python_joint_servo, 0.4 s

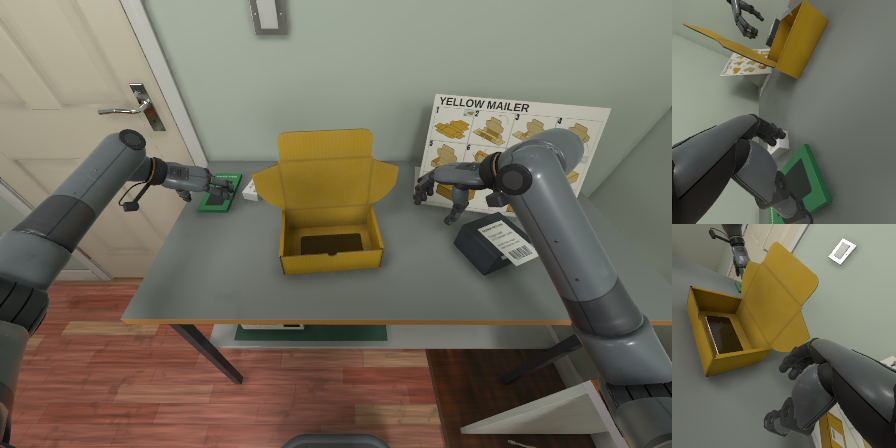R joints 18 41 -4 123 58 -84 -2, 554 -216 151, 7 7 -99, 77 63 10, 60, tips 17 9 124, 27 85 125, 6 85 125, -16 85 121. L joints 43 54 -25 64 100 -65 -94, 703 358 56, 47 -2 -88, -11 99 -8, 96, tips 17 13 122, 29 -106 124, 6 -107 125, -13 -40 66. Torso joints 620. Base. Head 0 47. Camera 130 0 554, 68 0 -73, 0 -100 0
right.servo_j([0.319, 0.720, -0.068, 2.139, 1.010, -1.465, -0.040])
right.gripper.move(0.060)
right.move_thumb(0.017, 0.009, 0.124)
right.move_index(0.027, 0.085, 0.125)
right.move_middle(0.006, 0.085, 0.125)
right.move_ring(-0.016, 0.085, 0.121)
left.servo_j([0.744, 0.938, -0.444, 1.122, 1.744, -1.138, -1.643])
left.gripper.move(0.096)
left.move_thumb(0.017, 0.013, 0.122)
left.move_index(0.029, -0.106, 0.124)
left.move_middle(0.006, -0.107, 0.125)
left.move_ring(-0.013, -0.040, 0.066)
torso.move(0.620)
base.move(0.000, 0.000, 0.000)
head.move(0.000, 0.820)

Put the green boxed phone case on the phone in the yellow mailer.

right.servo_j([0.319, 0.720, -0.068, 2.140, 1.011, -1.466, -0.039])
right.move_thumb(0.016, 0.008, 0.124)
left.servo_j([0.847, 0.873, -0.452, 0.945, 1.750, -1.234, -1.842])
left.move_thumb(0.018, 0.013, 0.122)
left.move_middle(0.006, -0.106, 0.125)
